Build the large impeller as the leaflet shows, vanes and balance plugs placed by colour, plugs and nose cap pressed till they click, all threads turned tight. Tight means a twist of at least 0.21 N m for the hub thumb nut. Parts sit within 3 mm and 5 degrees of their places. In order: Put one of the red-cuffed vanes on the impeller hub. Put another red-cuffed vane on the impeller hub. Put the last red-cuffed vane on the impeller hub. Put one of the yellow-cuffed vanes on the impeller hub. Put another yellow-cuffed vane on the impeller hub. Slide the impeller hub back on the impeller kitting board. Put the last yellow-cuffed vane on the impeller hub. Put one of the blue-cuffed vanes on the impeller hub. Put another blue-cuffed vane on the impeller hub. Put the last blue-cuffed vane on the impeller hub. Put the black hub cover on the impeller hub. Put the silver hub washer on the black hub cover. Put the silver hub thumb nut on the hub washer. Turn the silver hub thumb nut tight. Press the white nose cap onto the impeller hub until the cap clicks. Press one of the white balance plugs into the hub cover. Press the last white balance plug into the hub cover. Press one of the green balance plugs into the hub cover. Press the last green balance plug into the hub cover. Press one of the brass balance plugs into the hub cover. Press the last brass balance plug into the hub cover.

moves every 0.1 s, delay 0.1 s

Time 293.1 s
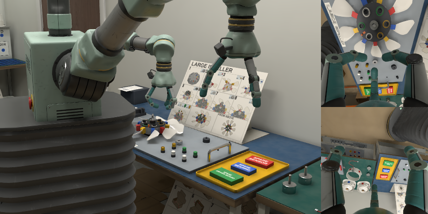C515 R550561492500600500464500593142t500418647i571541647m429541647e504492440 L508612639500600501538499592038t500527633i523486633m477486633e450550678

L529539459
L519547473499496499500
L510549485
L504545493
L501536497
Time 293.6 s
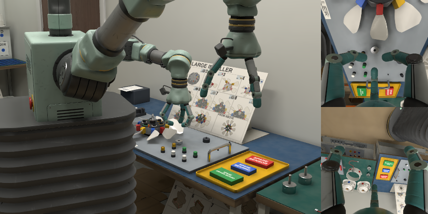C515 R550561492500600500464500593142t500418647i571541647m429541647e503492440 L520626623499600500531500595038t500527633i523486633m477486633e468560669

L499525499
L499514500
L499506500
hold
hold
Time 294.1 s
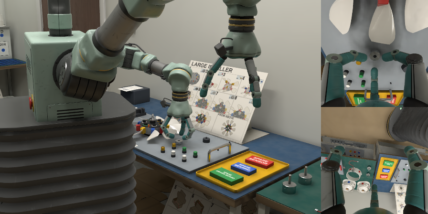C515 R550561492500600500464500593142t500418647i571541647m429541647e503492440 L521636622500600500531500595038t500527633i523486633m477486633e468566668

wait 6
L498499501
hold
hold
hold
hold
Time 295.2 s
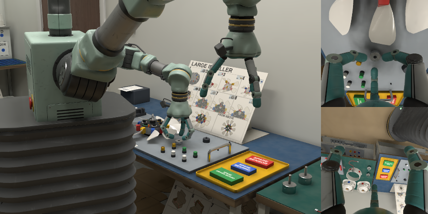C515 R550561492500600500464500593142t500418647i571541647m429541647e503492440 L521637622500600500531500595038t500527633i523486633m477486633e468566668

L499506501
L498512502
L498516502e501506498
L498514501e502506497
L499509501
hold
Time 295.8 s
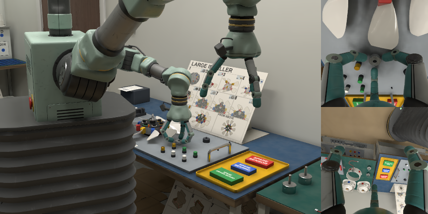C515 R550561492500600500464500593142t500418647i571541647m429541647e503492440 L520641623500600500531500595038t500527633i523486633m477486633e468568667

hold
L499500500
hold
hold
Lt500494500i496503500m504503500
hold
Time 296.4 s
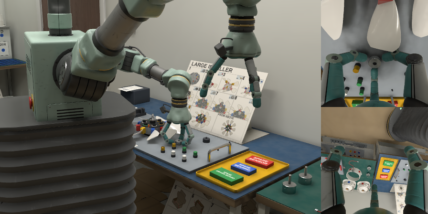C515 R550561492500600500464500593142t500418647i571541647m429541647e503492440 L521642623500600500531500595038t500527633i523486633m477486633e468569667

Lt500495500i496503500m505503500
Lt500497500i496502500m505503500
Lt500497500i496502500m505503500
Lt500502500i496502500m500500499
Lt500498498i495503497m505503496
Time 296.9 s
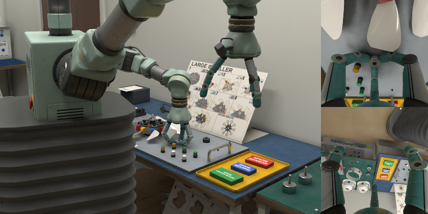C515 R550561492500600500464500593142t500418647i571541647m429541647e503492440 L521642623500600500531500595025t500521633i518490633m482490634e468569667

Lt500491494i487507491m514508490
Lt500488492i485508488m517509488
Li486508490m515508490
Lt500490494
hold
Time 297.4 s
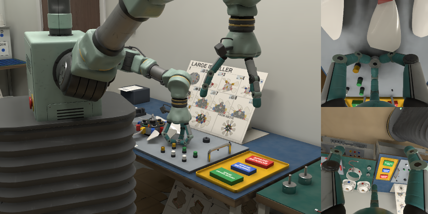C515 R550561492500600500464500593142t500418647i571541647m429541647e503492440 L521642623500600500531500595022t500520631i516491632m483491632e468569667

hold
L499488500
L499476500500499500500
L498462501500498500500
L496454503500496500500
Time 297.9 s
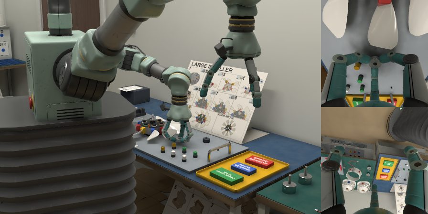C515 R550561492500600500464500593142t500418647i571541647m429541647e503492440 L521639623500600500530500595022t500520632i515491632m483491632e468567668

L493447507500492500500
L489444513500485500500t500489493i486510489m516509489
L479448525500472500500t500487492i484511487m518510487
L470455537500458500500t500486491i482512485m520511485
L460470549500445501500t500485490i482512484m521511483
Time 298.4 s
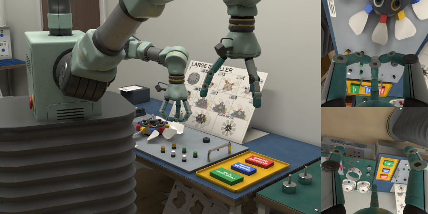C515 R550561492500600500464500593142t500418647i571541647m429541647e503492440 L517619628500600500511500599022t500520632i515491631m483491632e464557671

L455483556500436501500
L453494559500433501500
L455501557500435500500
L462507546500447500500
L472514534500461500500
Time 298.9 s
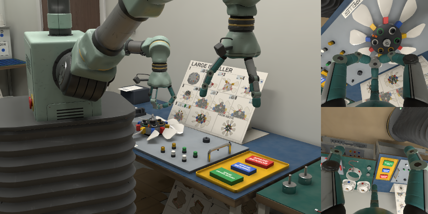C515 R550561493500600500464500593142t500418647i571541647m429541647e503492440 L500614649500600500434500575022t500520632i515491631m483491632e440556681

L483516519500477500500
L492515509501488500500
L497510503
Lt500488493i486511488m517509488
Lt500490494i488510490m516508490
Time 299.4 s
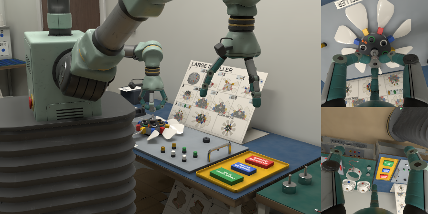C515 R550561493500600500464500593142t500418647i571541647m429541647e504492440 L495620656500600500416500554022t500520632i515491631m483491632e430560683

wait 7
L499499499
hold
hold
L500499498500500501500
L501500498
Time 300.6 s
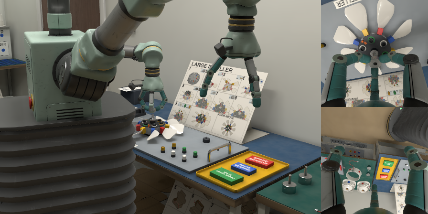C515 R550561493500600500464500593142t500418647i571541647m429541647e504492440 L495620656500600500416500554022t500520632i516491632m483491632e430560683

L501502498
L500505499
L499509499i488511490m515508490
L499512499
L499513500
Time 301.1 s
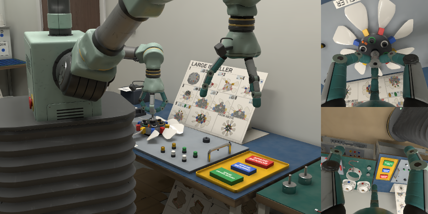C515 R550561492500600500464500593142t500418647i571541647m429541647e504492440 L495622655499600500416499554022t500520632i516491632m484491632e431561683

L499512500
L499508500
hold
hold
L499499499t500488493i487510489m515509489
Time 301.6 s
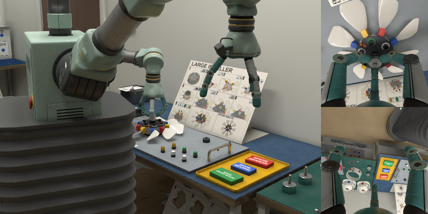C515 R550561493500600500464500593142t500418647i571541647m429541647e504492440 L495627655499600500416499554022t500521632i516492632m484492632e431563682

Lt500489493i488510490m514508490
hold
L499499499499502500500
L499499499499512500500
L499499499500526500500e504493500
L498499499500544500500
L498499499500559500500
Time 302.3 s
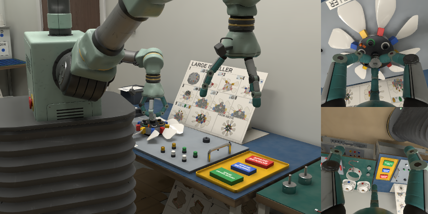C515 R550561493500600500464500593142t500418647i571541647m429541647e504492440 L495627655499600500422500562022t500521632i516492632m484492632e431562682

L498499500500569500500
L498499500500573500500t500488493i487510489m515509490
L499499500500575500500t500486491i485511486m517510487
L499499500500575500500t500485490i483512485m519511485
L499499501500576500500t500484489i482513483m520512484
